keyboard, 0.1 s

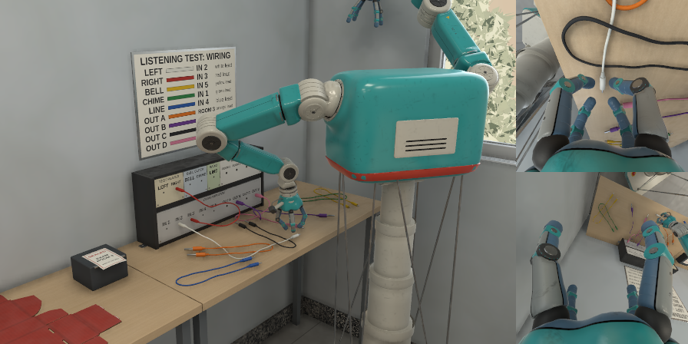R 403 -3 1952, -13 98 12, -91 -7 -40, 126, tips 0 -73 123, 72 0 123, 0 72 123, -72 0 123. L 115 674 1593, 12 98 13, -99 12 -2, 32, tips 0 22 123, 23 0 123, 0 -23 123, -22 0 123. Base. Camera 1485, 0 29 96, 100 1 0

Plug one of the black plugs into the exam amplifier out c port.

L> f2 w1 ring 1 0 0
